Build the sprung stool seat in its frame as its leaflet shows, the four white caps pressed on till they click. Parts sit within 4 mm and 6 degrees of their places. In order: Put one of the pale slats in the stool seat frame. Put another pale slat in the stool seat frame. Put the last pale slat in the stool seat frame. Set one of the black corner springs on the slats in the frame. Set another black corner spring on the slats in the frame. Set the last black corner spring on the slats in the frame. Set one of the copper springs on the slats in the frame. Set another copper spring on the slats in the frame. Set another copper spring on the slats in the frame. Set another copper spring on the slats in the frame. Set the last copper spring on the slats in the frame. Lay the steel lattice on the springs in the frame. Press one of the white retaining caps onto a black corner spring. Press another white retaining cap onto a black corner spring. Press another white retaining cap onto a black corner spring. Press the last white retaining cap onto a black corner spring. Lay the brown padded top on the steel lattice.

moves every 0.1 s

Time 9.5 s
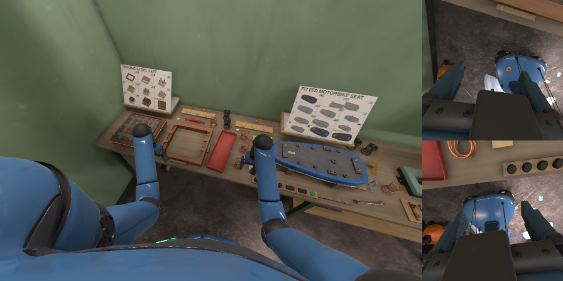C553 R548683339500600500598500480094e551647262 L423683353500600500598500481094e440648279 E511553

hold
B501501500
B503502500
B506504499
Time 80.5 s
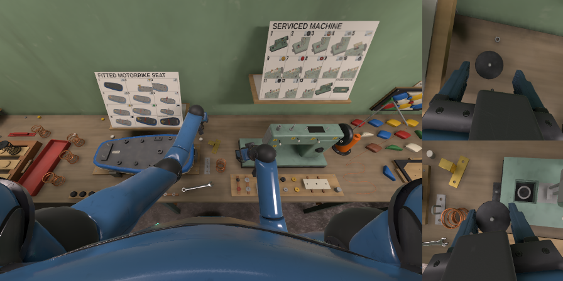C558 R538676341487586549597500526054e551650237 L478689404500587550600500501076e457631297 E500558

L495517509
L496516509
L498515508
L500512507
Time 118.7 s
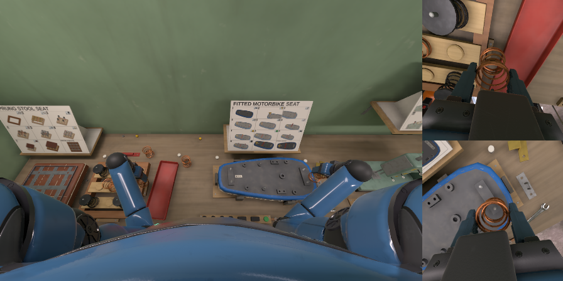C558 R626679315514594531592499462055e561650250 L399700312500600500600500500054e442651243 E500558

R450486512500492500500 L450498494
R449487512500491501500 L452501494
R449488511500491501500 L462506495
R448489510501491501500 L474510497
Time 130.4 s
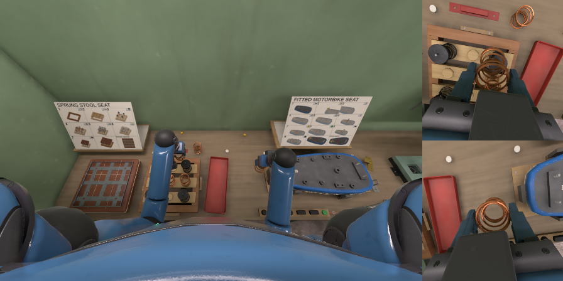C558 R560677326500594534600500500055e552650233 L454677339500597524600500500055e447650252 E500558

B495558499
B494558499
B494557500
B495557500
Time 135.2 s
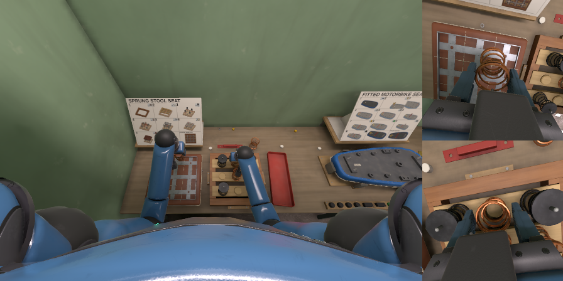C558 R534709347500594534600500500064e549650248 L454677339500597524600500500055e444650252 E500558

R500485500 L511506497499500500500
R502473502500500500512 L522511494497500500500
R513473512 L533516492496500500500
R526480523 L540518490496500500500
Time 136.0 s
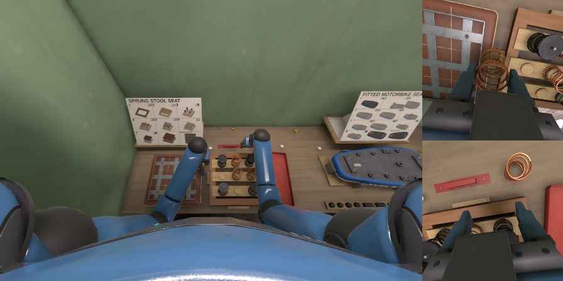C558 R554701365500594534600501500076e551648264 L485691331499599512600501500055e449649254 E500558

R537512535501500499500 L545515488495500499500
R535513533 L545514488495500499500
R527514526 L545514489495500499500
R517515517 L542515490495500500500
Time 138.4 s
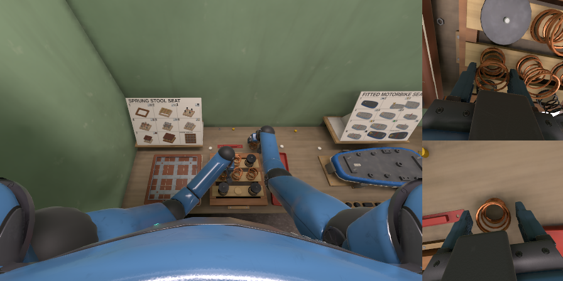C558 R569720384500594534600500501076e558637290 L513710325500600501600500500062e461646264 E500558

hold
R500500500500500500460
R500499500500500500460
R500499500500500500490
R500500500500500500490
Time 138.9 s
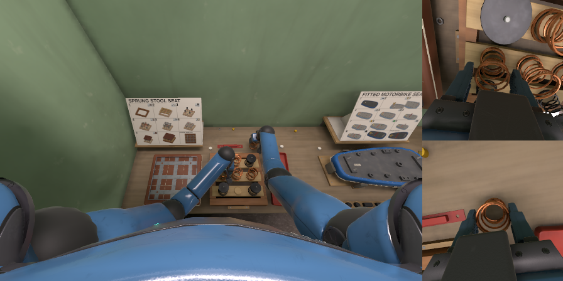C558 R569720384500594534600500501054e558636291 L513710325500600501600500500064e461646264 E500558

R500500500500500500490
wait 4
R500485495 L499487500
R499470490 L497474501
R497460485 L485473502
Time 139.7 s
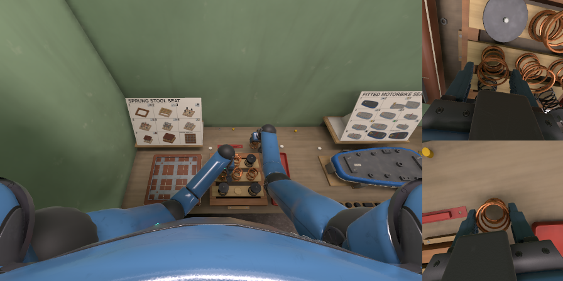C558 R569714382500594534600500501054e557639285 L512704325500600501600500500064e460646263 E500558

R494455480 L471479502
R491455474 L460491504499499500500
R487458470 L454502506
R484464466 L452508506
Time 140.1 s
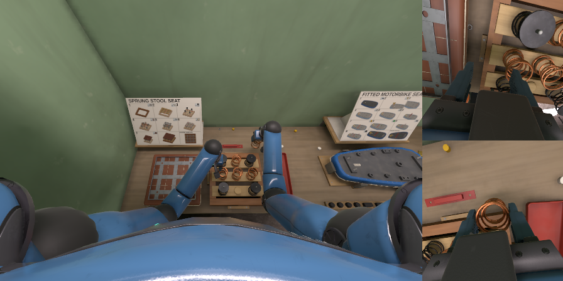C558 R565694372500594535600500501054e554645273 L496700327500600500600500501064e454648260 E500558

R483470463 L452508506
R481476459 L452507506
R479480455 L453506506
R478486453 L453505506
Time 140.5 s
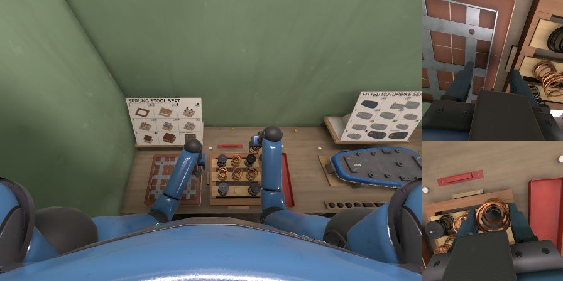C558 R557683354500594534600499501054e551649256 L475703330501600499600499501064e447650255 E500558

R478492453 L452503506
R478497452 L452501506
R478501452 L454499506
R479505452 L463497505
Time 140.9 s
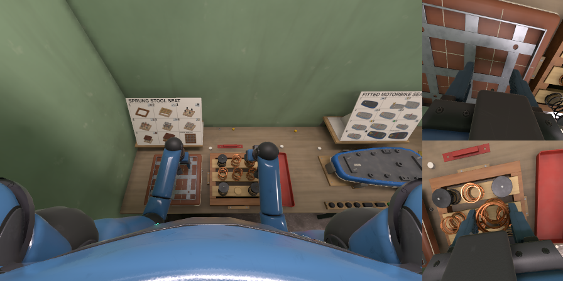C558 R547681333500594534600499501054e551650236 L454703332501600500600499501064e444650253 E500558

R480509452 L473497503
R481515453 L486498502
R482521456 L496499501
R483529463
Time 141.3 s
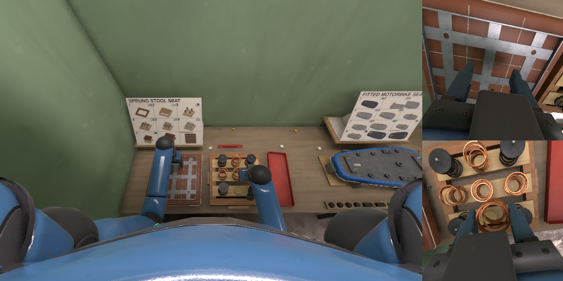C558 R539687312501594534600499500054e557646216 L446703333500600500600500501064e443650254 E500558

R486535472
R491535486
R495529498
R498516502
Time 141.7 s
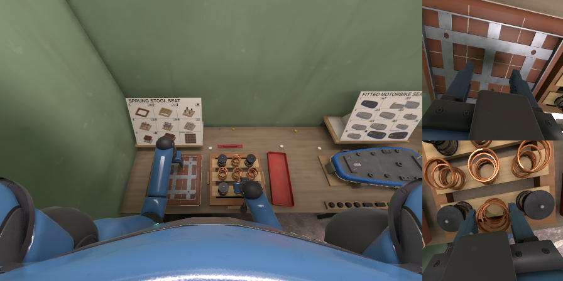C558 R534702305500594534600500501054e563644210 L446703333500600500600500501064e443650254 E500558

R499504501
hold
hold
hold
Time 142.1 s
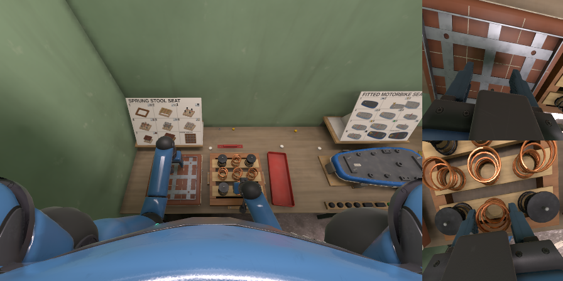C558 R534703305500594534600500501054e563644210 L446703333500600500600500501064e443650254 E500558

hold
R501506500
R501513500
R500513500
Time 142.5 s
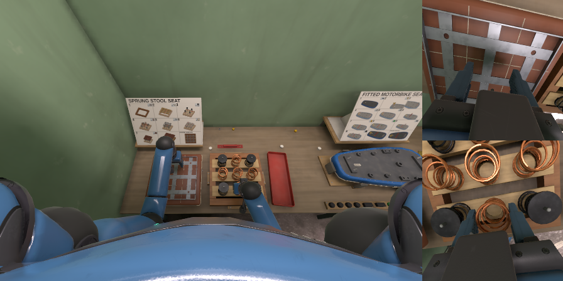C558 R534706305500594534600500501054e562644210 L446703333500600500600500501064e443650254 E500558

R500510500500500500510
R500505500
hold
R500500500
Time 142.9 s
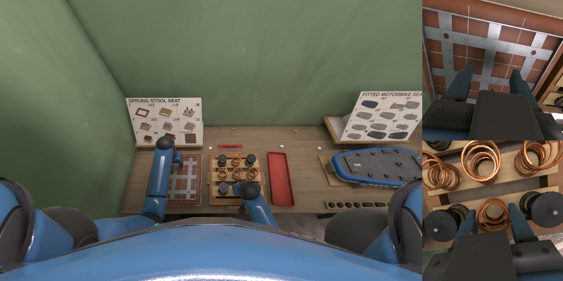C558 R534709305500594534600500501055e562644211 L446703333500600500600500501064e443650254 E500558

hold
hold
R500497500 L498499500500500500460
R500485499 L487500500500500500460
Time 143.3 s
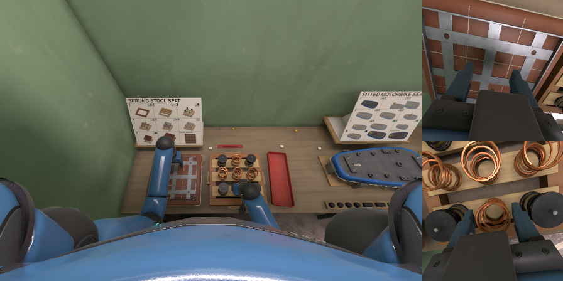C558 R534709305500594534600500501064e562644211 L446703333500600500600500501064e443650254 E500558

R497473499499500500500 L474500500500500500460
R483470501496500500500 L462499500500500500462
R468474502493500500460 L454496500
R457484503492500500460 L452495500
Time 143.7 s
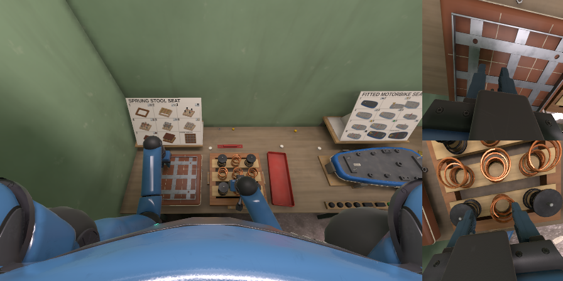C558 R527697305500596529600500501064e563646217 L430702334500600500600500501022e441650255 E500558

R450494504491500500460 L454495500
R447500504491500500500 L464499500
R447502504492500500474 L476504500
R447504503492500500500 L488504499
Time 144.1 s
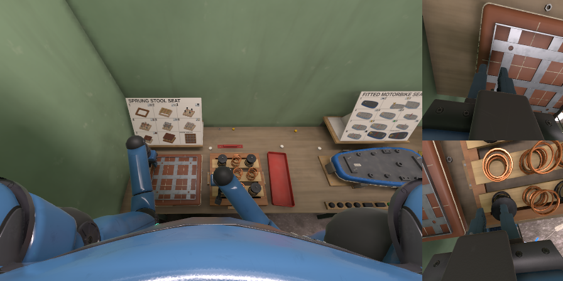C558 R505696307501599517600499500022e556650236 L414702333501600500600499501022e438649257 E500558

R447504503491500501500
R448505503491500501500
R451508503492500501500 L500500500
R462511502494500501500
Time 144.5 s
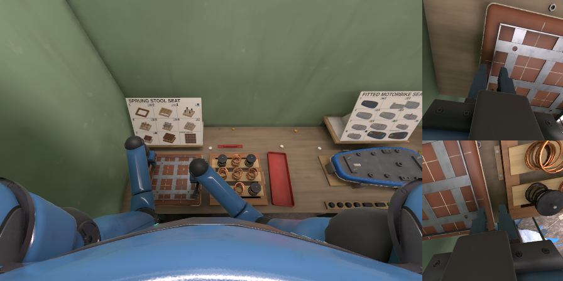C558 R482699308501600504600499500022e540649252 L413702333500600500600500501022e438649257 E500558

R475513501495500500500
R488508500
R497502500
hold
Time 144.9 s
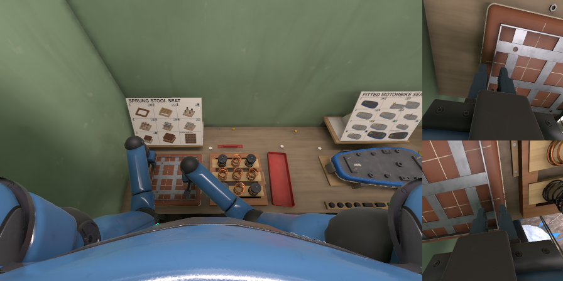C558 R475702308501600500600499500022e535648256 L413702333500600500600500501022e438649257 E500558

R501500499500500501500
R500500500
R500502500 L500501500
R500509500 L500509500
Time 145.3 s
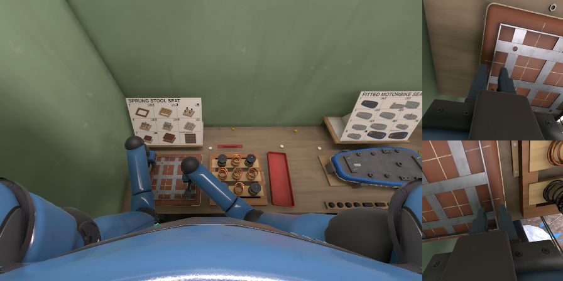C558 R475702308500600500600500500022e535648256 L413702333500600500600500501022e438649257 E500558

R500516500 L501517499
R500518500 L501518499
R500516499 L500516500
R500514499 L500514500
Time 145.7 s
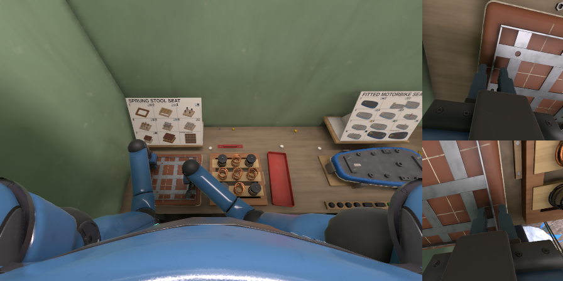C558 R475710308500600500600500500022e535648256 L413710333500600500600500501022e438649257 E500558

R500512500 L500512499
R500507500 L500507499
hold
L500500500
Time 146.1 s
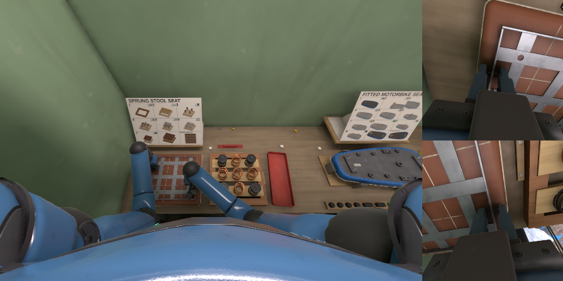C558 R475713308500600500600500500022e535648256 L413713333500600500600500501022e438649257 E500558

R500500500500500500478 L501500500500500500478
hold
hold
hold
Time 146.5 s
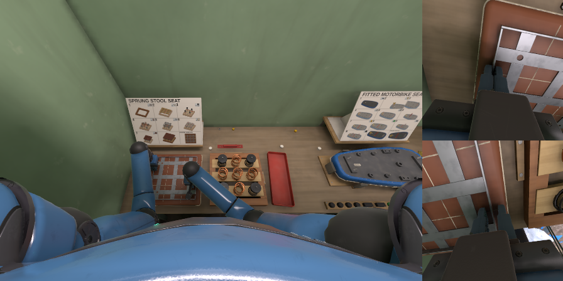C558 R475714308500600500600500500013e535648256 L413714333500600500600500501003e438649257 E500558

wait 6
R499499500
hold
hold
R500487500 L501488500
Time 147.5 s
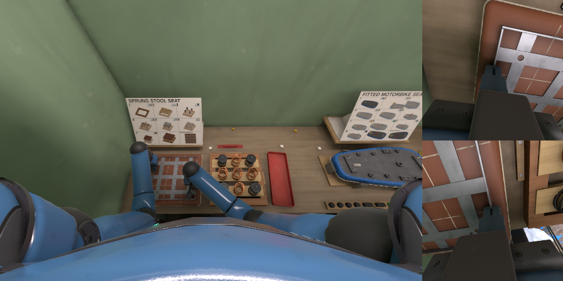C558 R475713308500600500600500500003e535648256 L413713333500600500600500501003e438649257 E500558

R502475500 L503476500
R509470500 L510470500
R519469500 L519470500
R532474501 L532475501
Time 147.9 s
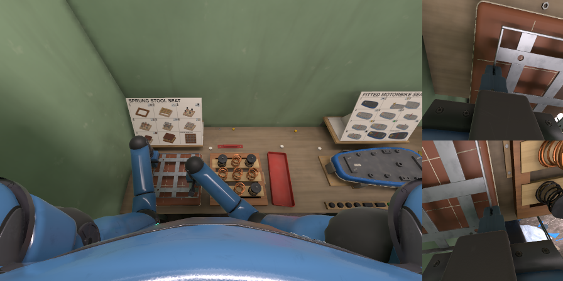C558 R482700308500600500600500500003e538649254 L420701333500600500600500501003e439649256 E500558

R542481502 L542482502
R547487502 L547487502
R548491502 L548491502
R548494502 L548495502
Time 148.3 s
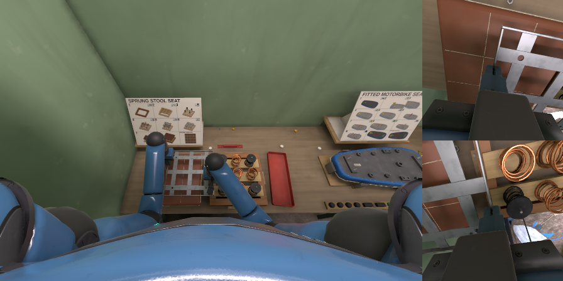C558 R502696309500600500600500501003e547650246 L440696334499600499600501501003e442650255 E500558

R547496502 L548495502
R547498502 L548497502
R548499502 L549498502
R548499502 L549499502
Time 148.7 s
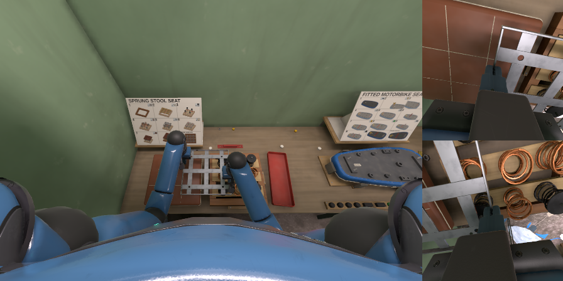C558 R524695310500600500600500501003e552650238 L462695335499600499600501501003e445649258 E500558

R548499502 L549499502
R548499502 L549499502
R548499502 L549499502
R548499502 L548498502
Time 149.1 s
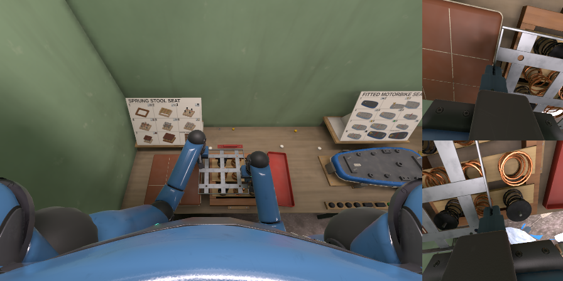C558 R545696311500600500600500501003e551650233 L483696336499600499600501501003e451648263 E500558

R547499502 L547498502
R543499502 L544499502
R537500502 L538501501
R525505501 L525505501
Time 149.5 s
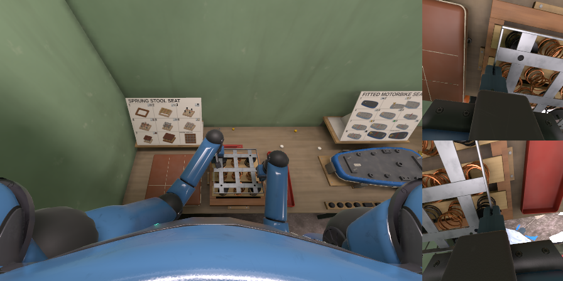C558 R563696312500600500600500501003e549650234 L501696337499600499600501501003e459645269 E500558

R512510500 L513509500
R503507499 L504507499
hold
hold
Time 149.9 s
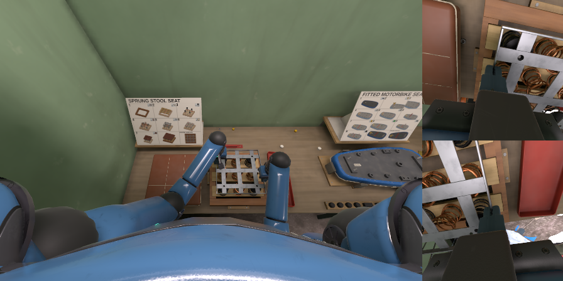C558 R565699312500600500600500501003e549650234 L503699337500600499600500501003e460644270 E500558

L500498500
hold
R500502499 L501501500
R499504498 L500504499
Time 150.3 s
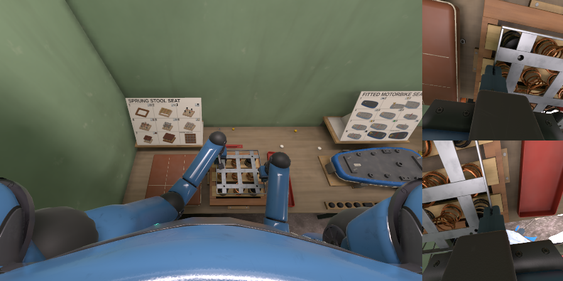C558 R565700312500600500600500500003e548650234 L503700337500600499600500501003e460644270 E500558

R499505498 L500505499
R499506499 L500505500
R499507499 L500506500
R498507499 L500506500
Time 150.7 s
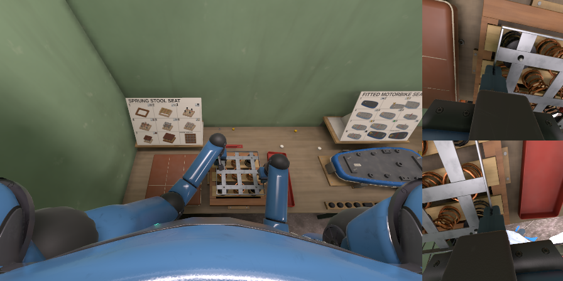C558 R565703312500600500600500500003e549650234 L503703337500600499600500500003e460644270 E500558

L500503500
R499500500
hold
hold
R499499499500500501513 L500500500501500499513
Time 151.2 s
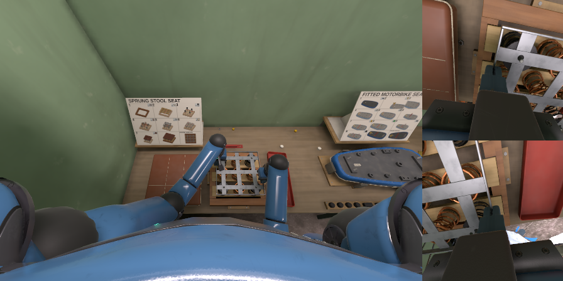C558 R565704312500600500600500500003e549650234 L503704337500600500600500500003e460644270 E500558

hold
R498499500
hold
hold
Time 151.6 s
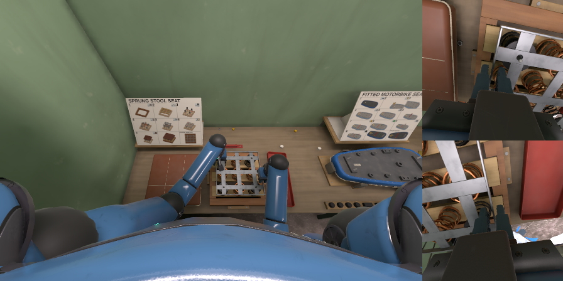C558 R565704312500600500600500500016e548650234 L504704337500600500600500500016e460644270 E500558

L498500500
R501495500 L498493500500499500500
R501488500 L498480500501496500500
R500484500 L488478500502492501500
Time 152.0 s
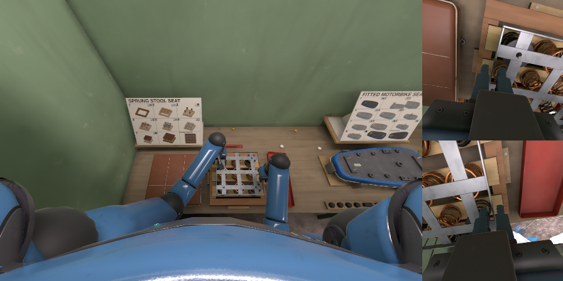C558 R565700312500600501600500500016e548650234 L502698337500600502600500505016e460645269 E500558

R499484499 L472487500502487501500
R499488499 L461496501503484501500
R500494500 L457502502504483501500
L457505501504483501500
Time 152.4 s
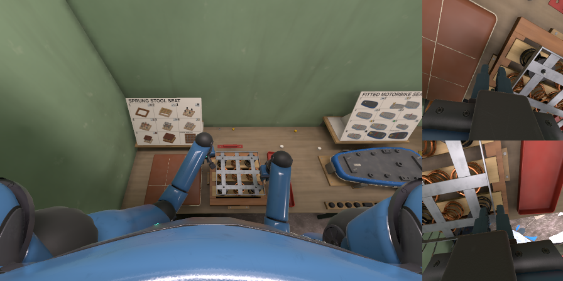C558 R565696312500600501600500500016e549650235 L486697338498600506596500529016e453647264 E500558

R500500500 L457505501503483501500
L457504501503483502500
L457502501504483502500
L457500501504483503500
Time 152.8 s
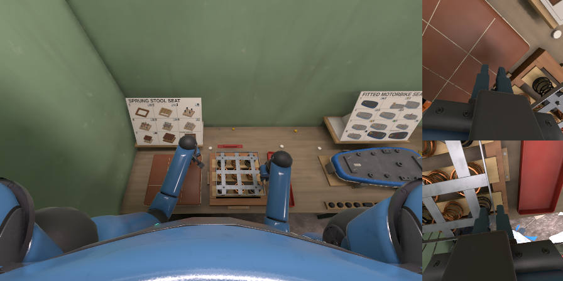C558 R565696312500600500600500500016e549650235 L466698338494599511585499553016e447649257 E500558

L457497501503484503500
L461495501502485502500
L468494500502487502500
L479495500502491502500
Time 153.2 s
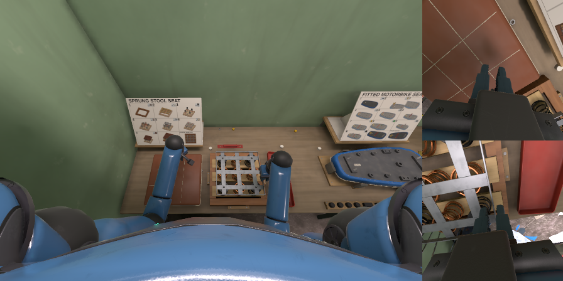C558 R565696312500600500600500500016e549650235 L450696338489599512572500570016e445650253 E500558

L491497500
hold
hold
B500499500
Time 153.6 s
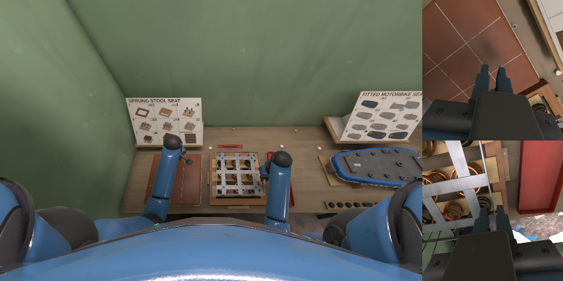C558 R565696312500600500600500500016e549650235 L449696338488598512570500571016e444650253 E500558

B503493500
B509483500
B515471501
R505502502499500500500 B520460501
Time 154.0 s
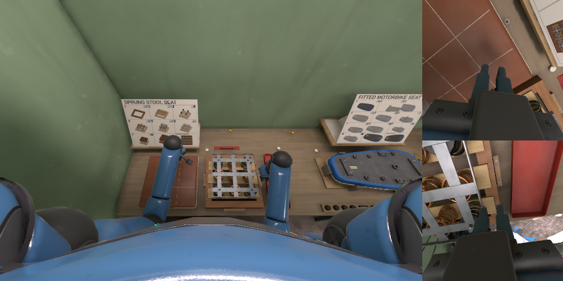C558 R566696313501600501600499500016e549650235 L450696339489599513570499571016e444650253 E500558

L506500503499500501500 B523452500
B525448500
B526447501
R498499499 B525449501
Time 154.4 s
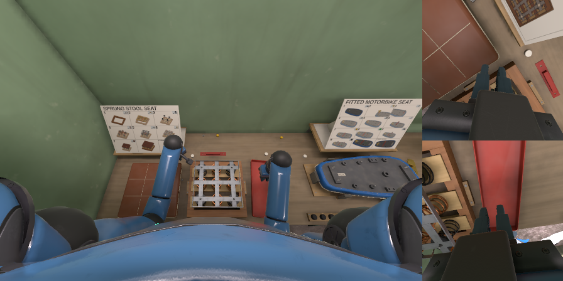C558 R564696312500600500600500500016e545650233 L449696338487598512570500571016e440650251 E500558

L497500499 B522455501
B518463501
B513473500
B508485500
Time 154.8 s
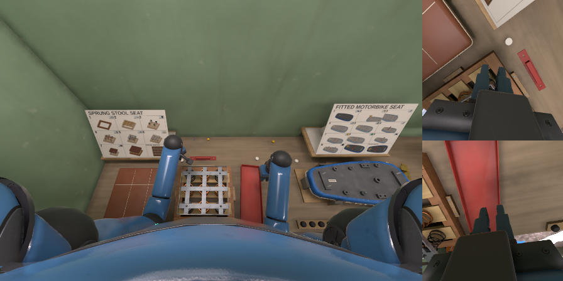C558 R564696312500600500600500500016e546650234 L448696338487598512570501571016e442650252 E500558

hold
hold
hold
hold
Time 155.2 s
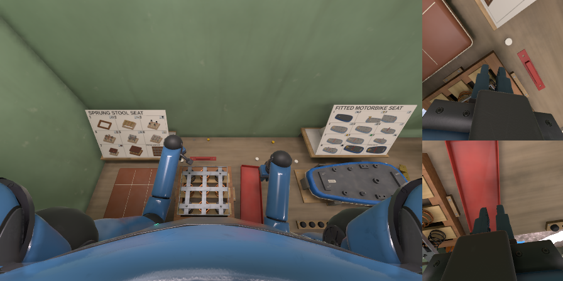C558 R565696312501600500600499500016e550650236 L450696339488599512570500571016e446650254 E500558

hold
hold
R504507510501500500526 L503511505500497500517
R504512521502500500500 L503522510500494500500
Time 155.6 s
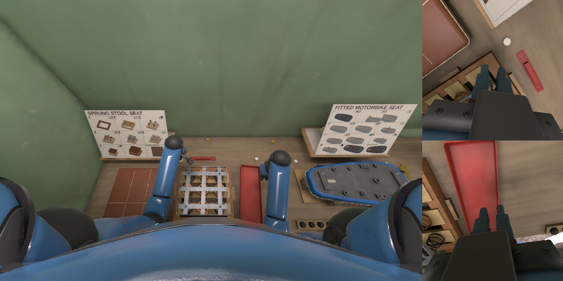C558 R565698315500600501600500500016e548650236 L449700340487599511568500573016e443650254 E500558

R505516531503500500500 L504530517500492500500
R506520537504500500500 L506535524500490500500
R507522540505500500500 L506536528500490500500
R508522542505500500500 L505533527501490500500
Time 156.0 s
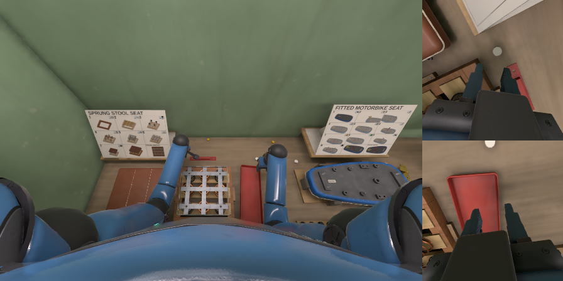C558 R569707332500600507600500500042e552650248 L452715350485599509557501582033e447648265 E500558

R509521542505500500500 L502527518501492500500
R507520540505500500500 L498521508501494500500
R506521538506501500500 L497512502
R505521536505501500500
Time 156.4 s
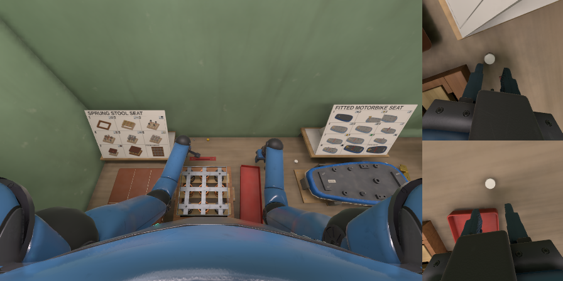C558 R572717349500599514600500499042e555648262 L452723354484598509550500586033e448645272 E500558

R503519527504500500500
R502516518503500500500
R501510508502500500500
hold
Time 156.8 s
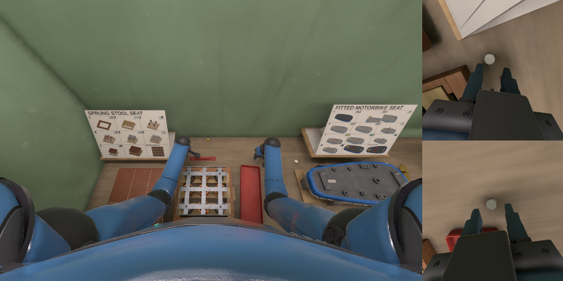C558 R572723356500599517600500499042e556646270 L452723354485598509550500586033e447645272 E500558

L500499500
hold
hold
hold
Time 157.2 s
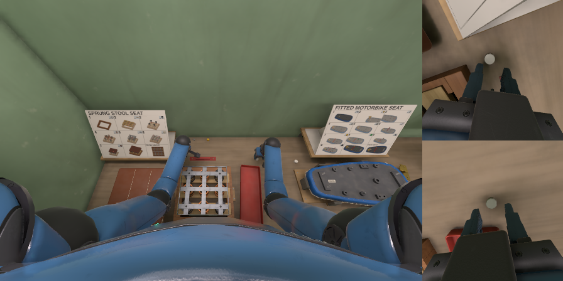C558 R572723356500599517600500499042e556646270 L452723354485598509551500586033e448645273 E500558

hold
L499500500
hold
hold
hold
